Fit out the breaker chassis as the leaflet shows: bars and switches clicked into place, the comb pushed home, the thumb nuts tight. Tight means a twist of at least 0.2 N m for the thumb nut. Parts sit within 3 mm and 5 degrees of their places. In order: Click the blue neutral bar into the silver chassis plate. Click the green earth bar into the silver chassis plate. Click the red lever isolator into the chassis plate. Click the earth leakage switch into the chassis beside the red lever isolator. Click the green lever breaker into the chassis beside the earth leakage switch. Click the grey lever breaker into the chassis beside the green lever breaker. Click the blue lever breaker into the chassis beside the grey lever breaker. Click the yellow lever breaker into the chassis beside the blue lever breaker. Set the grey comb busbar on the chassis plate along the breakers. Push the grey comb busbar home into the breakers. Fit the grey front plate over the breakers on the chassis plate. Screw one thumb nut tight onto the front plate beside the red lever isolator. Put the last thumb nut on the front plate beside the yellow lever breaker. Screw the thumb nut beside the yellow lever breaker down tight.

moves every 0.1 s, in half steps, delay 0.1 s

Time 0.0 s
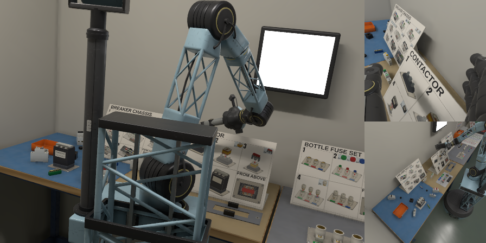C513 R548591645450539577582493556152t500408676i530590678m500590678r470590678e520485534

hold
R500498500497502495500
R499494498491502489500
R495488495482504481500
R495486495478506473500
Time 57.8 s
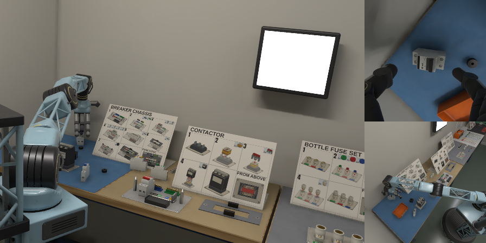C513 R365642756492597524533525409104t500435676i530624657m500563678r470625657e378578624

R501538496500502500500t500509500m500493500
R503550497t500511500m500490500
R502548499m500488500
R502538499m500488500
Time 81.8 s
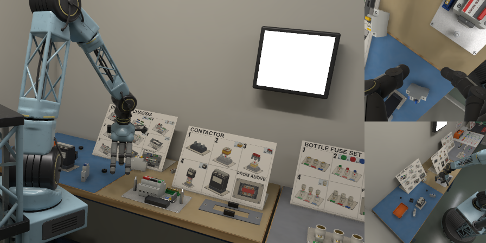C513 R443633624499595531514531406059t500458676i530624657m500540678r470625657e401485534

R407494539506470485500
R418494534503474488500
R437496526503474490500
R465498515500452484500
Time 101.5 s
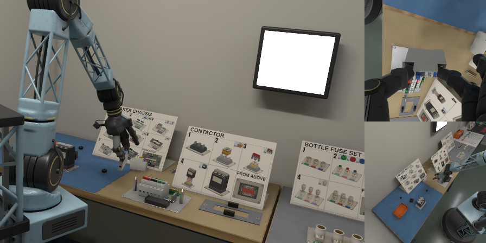C513 R449627617525596516512481597038t500469675i530594676m500530677r470596676e403483525

R604492462493512496500
R602492461491514495500
R602492461489514495500
R600494459487514494500
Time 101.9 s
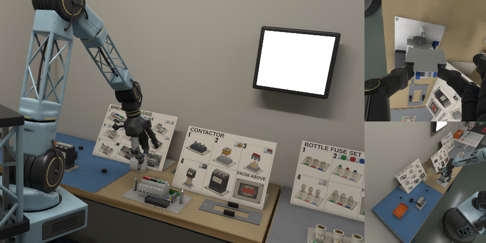C513 R473625608528596509522484596038t500469675i530594676m500530677r470596676e407484526

R600494459485514494500
R596500460483514493500
R588524468481514493500e525522575
R574550481481512493500e529532593
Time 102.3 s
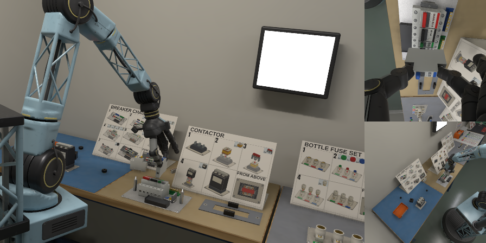C513 R493624599531595497531493595038t500469675i530594676m500530677r470596676e412486534

R540566498487508494500e523534589
R508568510493504496500
R489552516
R488536513
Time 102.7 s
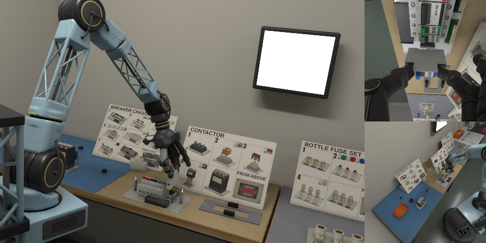C513 R503636597533593486537501593038t500469675i530594676m500530677r470596676e417492550

R494518507
hold
hold
hold
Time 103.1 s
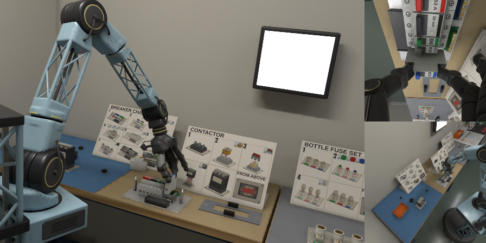C513 R501641599534593486537501593038t500469675i530594676m500530677r470596676e417494555

R491506502501500502500
R484516504
R486526505501498502500
R493528502
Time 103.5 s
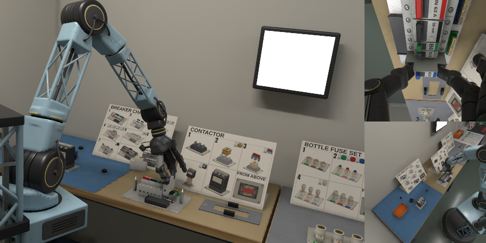C513 R499643600533593486537501593038t500469675i530594676m500530677r470596676e418494555

R498528499
R498524499
R499518502
R499514502
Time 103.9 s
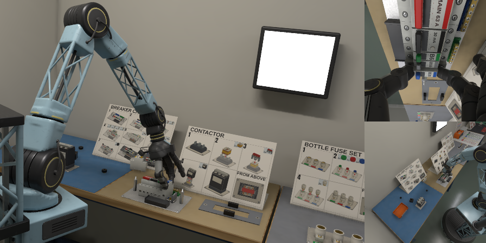C513 R499649600533594487536501593038t500469675i530594676m500530677r470596676e419496559

R500512500
R500512500
R502514501
R502520501
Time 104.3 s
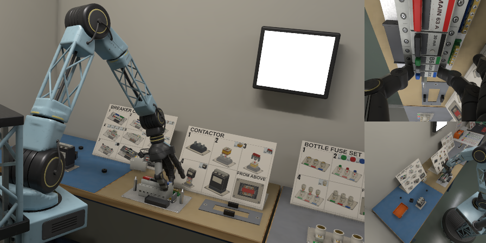C513 R499650600533594487536501593038t500469675i530594676m500529677r470596676e419497561

R502522499
R502524499
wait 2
R500512500t500518494m500472490
R498502499t500501500m500499500
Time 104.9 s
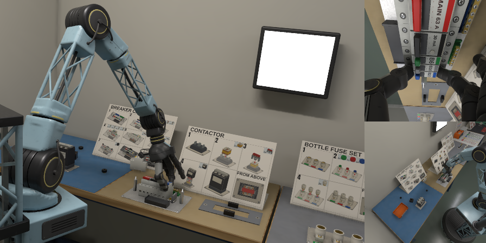C513 R499651600532594487536501593038t500468674i530594676m500529677r470596676e420497561

R498498499t500499500m500500501
R499496498m500501500
R500492500t500499500
R500484500m500500499
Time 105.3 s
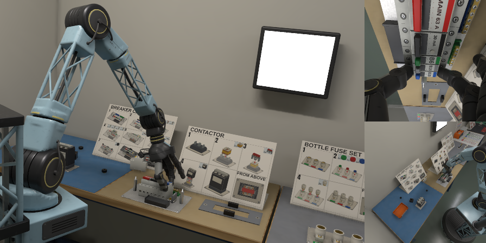C513 R499650600532594487536501593042t500466675i530594676m500532678r470596676e419497560

R499464502502502501500t500495500i500502499m500503500r500502499
R496446505506504502500t500490500i500515492m500510500r500515492
R489444518516510502500t500487501i500517491m500513501r500517490
R481452530524518502500t500486501i500517490m500514501r500516490
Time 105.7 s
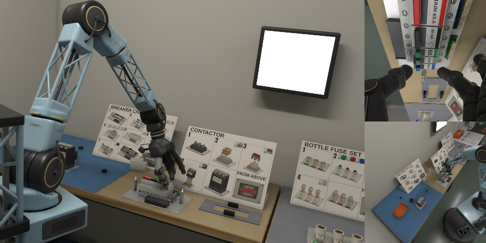C513 R499645600532594488536500593046t500464675i530595676m500533677r470597676e418494555

R479466540528522503500t500487501i500515489m500512501r500512491
R476474543530524504500i500513490m500509500r500512490
R476480543529524506500i500510492r500510492
R475482545529524506500
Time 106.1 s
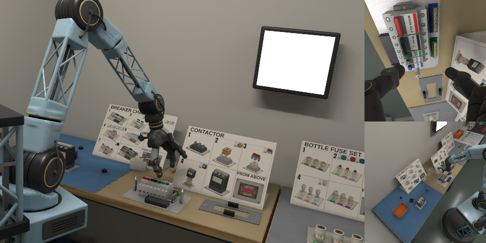C513 R494636608529596501550483585078t500448676i530618662m500550678r470618663e415490547

R475484547529524508500i500503497
R472486548528524510500
R471486552528526510500i500502499
R471488554528526512500i500501500
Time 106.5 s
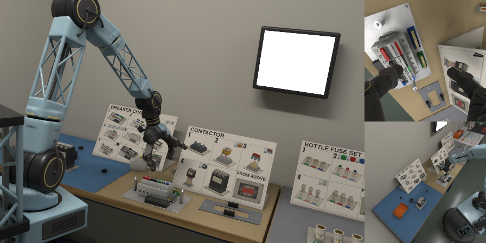C513 R490633617527595514563472572083t500446676i530623658m500552678r470624657e414489543

R470492558525526513500
R469496560524528513500i500499501
R463500567519530513500
R460504570517530515500
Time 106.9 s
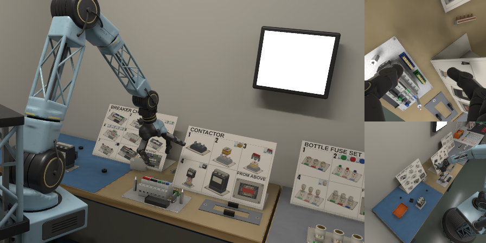C513 R483631630523593528580466550083t500446676i530625657m500552678r470624657e414489543

R462508571516530517500
R464512571514530516500
R462512571512530518500
R462514571511532520500
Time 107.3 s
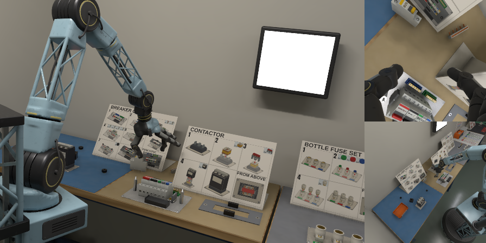C513 R475632645520592533592471527083t500446676i530625657m500552678r470624657e412491550

R465514569511532520500
R466514565511530520500
R465516567509530519500
R468516564507530521500
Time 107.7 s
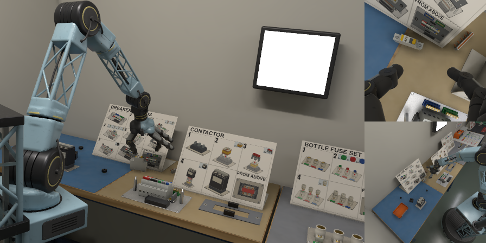C513 R467635659515592535599483503083t500446676i530625657m500552678r470624657e411495560

R470514556505526518500r500500499
R475512545506522516500
R483508531505516512500r500501499
R490506522502510507500
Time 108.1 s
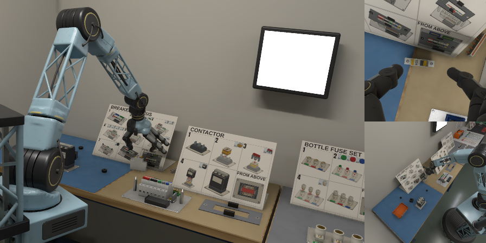C513 R462638670510593536599495485083t500446676i530625657m500552678r470623658e410500568

R495502511501504502500
hold
hold
R500500500
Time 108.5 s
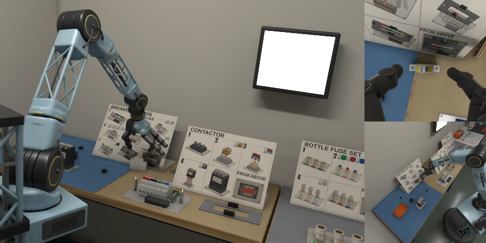C513 R460639674509593537598499478083t500446676i530625657m500552678r470625657e410501571

hold
hold
R501520498499500502500t500503500m500497500
R500542500t500507500m500493500
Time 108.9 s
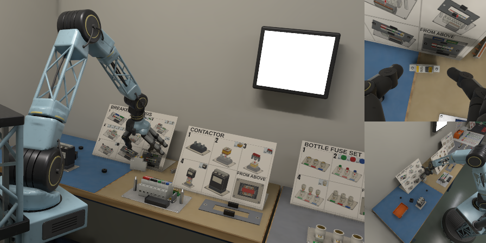C513 R460639674509592537598499479083t500446676i530625657m500552678r470625657e410501571

R501554502t500510500m500490500
R499548502t500512500m500488500
R501536498t500512500m500488500e507516521
R500524500t500512500m500488500
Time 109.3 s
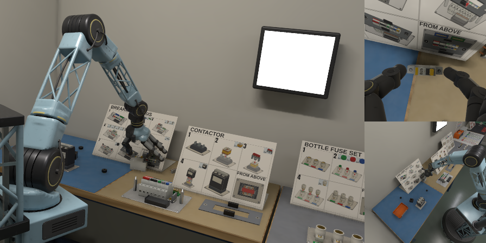C513 R460648674508593537598500479066t500454676i530625657m500544678r470625657e413505575

R500512500t500512500m500488500
R500506500t500502500m500498500
Rt500510497i500498501m500486496r500496503
Rt500521493i500495504m500468488r500493506
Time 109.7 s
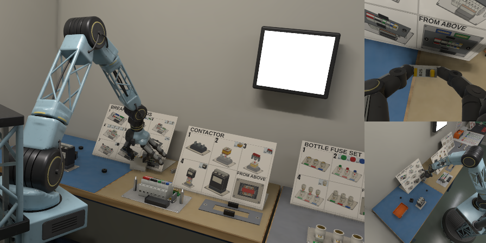C513 R460652674508593537598500479043t500466676i530625657m500532678r470625657e413506577

Rt500534486i500493506m500451475r500493506
Rt500535485i500492506m500450474r500492506
Rt500536485i500492506m500449473r500492506
Ri500492506r500492506
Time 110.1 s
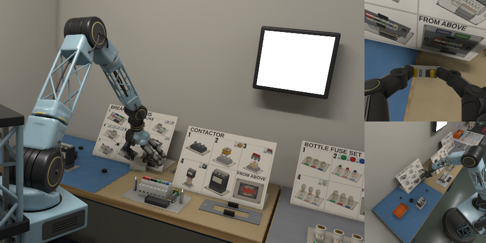C513 R460652674508593537598500479038t500468675i530618662m500529677r470618663e414506577

Ri500492505r500492505
Ri500492505r500492505
R501494498i500492505r500492505
R501472496i500492505r500492505
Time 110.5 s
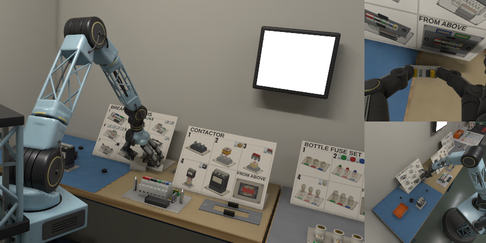C513 R460652674508593537598500479038t500468675i530609668m500529677r470609669e413506577

R505450491499496498500i500492505r500492504
R515444467498488491500
R528454441496478482500
R537466423493474479500i500498501r500496502
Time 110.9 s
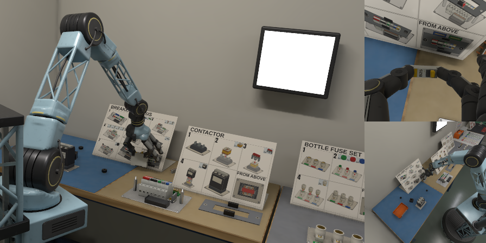C513 R460645673508593537598499481038t500468675i530600674m500529677r470599674e411502572

R540472420494472478500
R543478418491470479500
R547476418489470478500
R549474418489470480500
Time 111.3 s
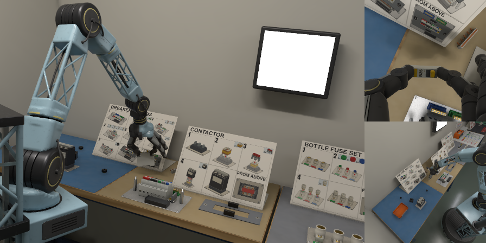C513 R469638656516592536598482503038t500468675i530598675m500529677r470595676e412495560

R549474420488472482500
R544476429490476485500
R538480444490476485500
R521490468485452479500
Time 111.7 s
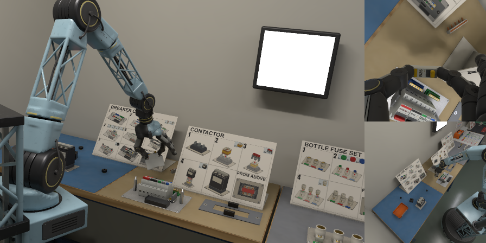C513 R479633640521592533592471524038t500468675i530598675m500529677r470594677e413491548

R509496490479422471500
R502500501474406466500
R498500499474404466500
R498500499476404467500
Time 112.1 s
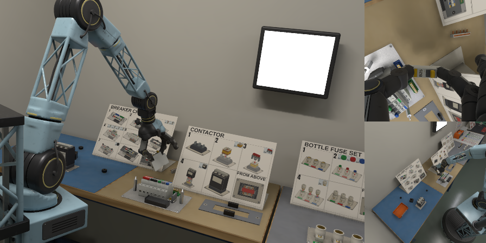C513 R482631636523592531563462567038t500468675i530598675m500529677r470594677e416489544

R501500498476404467500
R500500500476404467500
R500500500475404468500
R502498501475404468500
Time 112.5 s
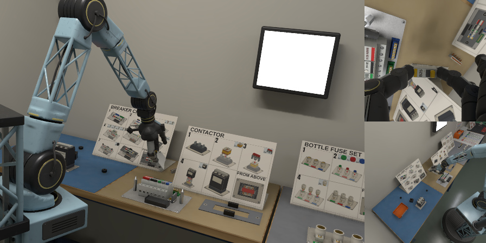C513 R482632636523592531505467594038t500468675i530598675m500529677r470594677e420489542

R502498499476404467500
R500500500476402467500
R498500499476402467500
R500500500476404467500
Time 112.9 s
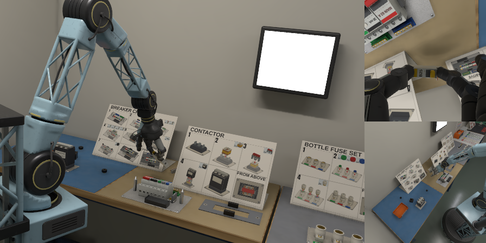C513 R482631636523592531437490577038t500468675i530598675m500529677r470594677e425489539

R500498500478404467500
R500500500478404467500
R502500499476404467500
R501500498476402467500
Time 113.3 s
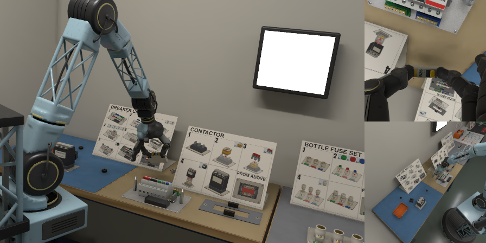C513 R482631636523592532403521509038t500468675i530598675m500529677r470594677e430490536

R503498497477408469500
R516492478482434476500
R530484458486462484500
R542478437485474488500
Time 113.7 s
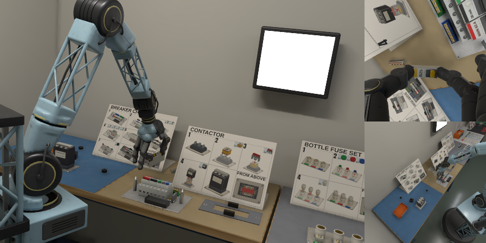C513 R483631634523592531423537448038t500468675i530598675m500529677r470594677e435490532

R550476424478476488500
R554478422475476487500
R553480427472476488500
R549486433470478490500
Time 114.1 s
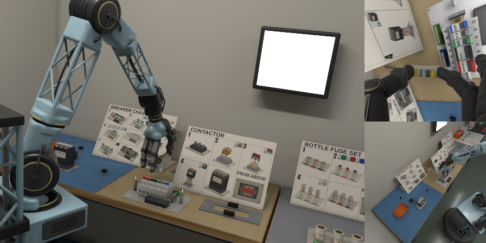C513 R493627620526594523438535430038t500468675i530598675m500529677r470594677e433488525

R546490438465480491500
R543496441465482491500
R539502446465482492500
R535522447462484494500
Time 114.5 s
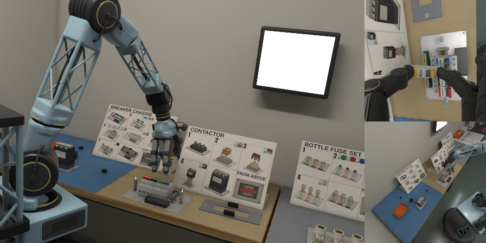C513 R502624606530595506452521414038t500468675i530598675m500529677r470594677e434488523

R525544455464486494500
R507562473474492495500
R492568492486498496500e531522546
R485556502
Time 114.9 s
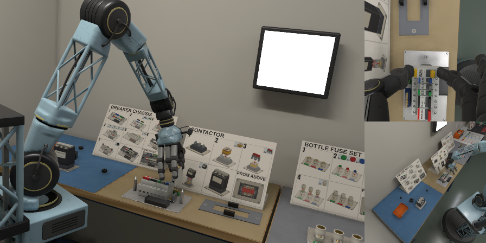C513 R507630597533594489462503408038t500468675i530598675m500529677r470594677e442492528

R486540505
R493520502
hold
R499500502
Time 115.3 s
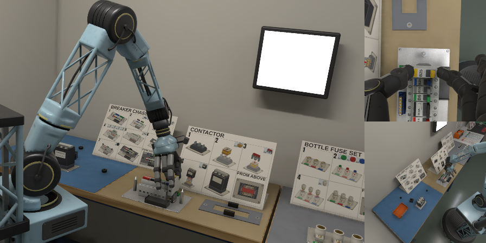C513 R505641597534593486462500408038t500468675i530598675m500529677r470594677e445494534

hold
hold
hold
R498498501500498500500
R495498505
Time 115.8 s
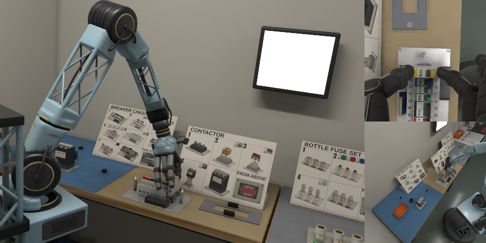C513 R505641597534593486462500408038t500468675i530598675m500529677r470594677e445494534

R492500508500496500500
R492502506
R495506503
R498508501
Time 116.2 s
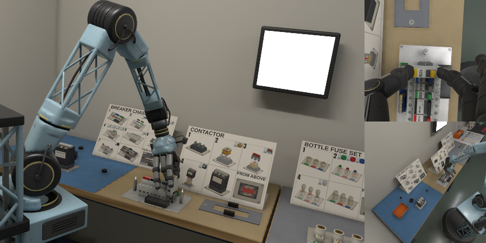C513 R504641598535593487464500407038t500468675i530598675m500529677r470594677e445494534

R498512501
R498512499
hold
hold
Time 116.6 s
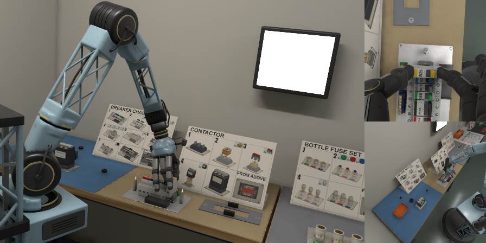C513 R503644599535593487464500407038t500468675i530598675m500529677r470594677e446495535

hold
R501510498
R501520498
R501524498
R500520500
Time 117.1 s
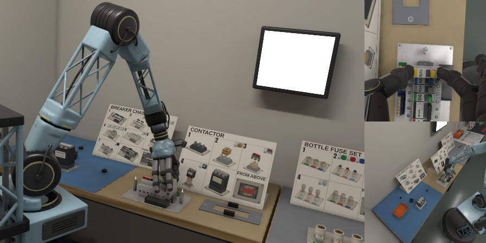C513 R503645598535593487464500407038t500468675i530598675m500529677r470594677e447496537

R500514500
R500512500
R500510500
R502512501
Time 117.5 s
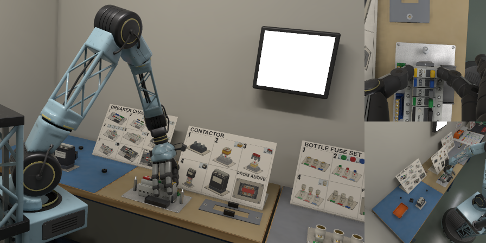C513 R503649598534593487464500407038t500468675i530598675m500529677r470594677e449497538

R502514499
R502518499
R502520499
R505522497
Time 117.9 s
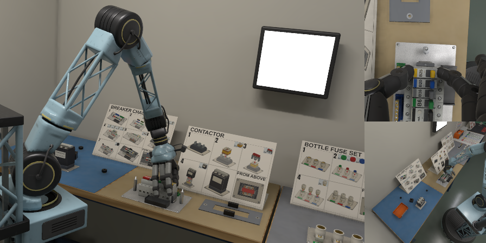C513 R503650598535593487464500407038t500469675i530598675m500529677r470594677e449498539

R505522497
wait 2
R502512499t500518494m500471490
R500502500498500499500t500501500m500499500
R500500500t500499500m500500501
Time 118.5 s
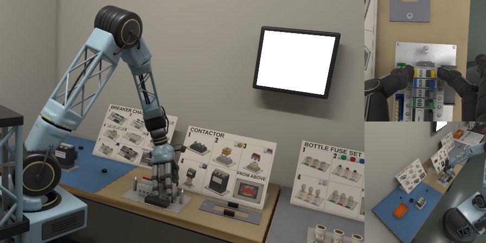C513 R503650598535593487464501407038t500469675i530598675m500530677r470594677e449498539

R500498500
R501494498t500499500m500499500
R501482498m500500499
R501450498t500496500i500502499m500504499r500502499
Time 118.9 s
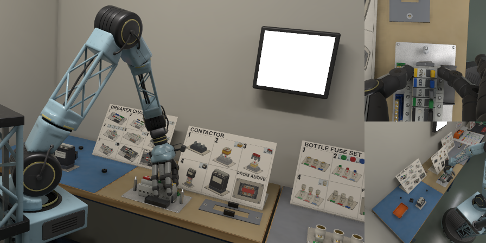C513 R503650599535593486464500407042t500466675i530598675m500532678r470594677e449498539

R500418500t500490500i500514492m500510500r500516491
R499412502t500492501i500516490m500509501r500519489
R500426500i500516490r500519488
R500448500i500513490r500516489
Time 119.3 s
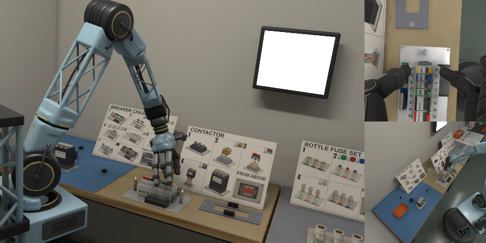C513 R503636598536593487464500407056t500460675i530608670m500539678r470606671e441493532

R501464498t500498500i500511491r500512491
R500480500t500499500i500506495r500508493
Ri500509492r500504496
Ri500508493
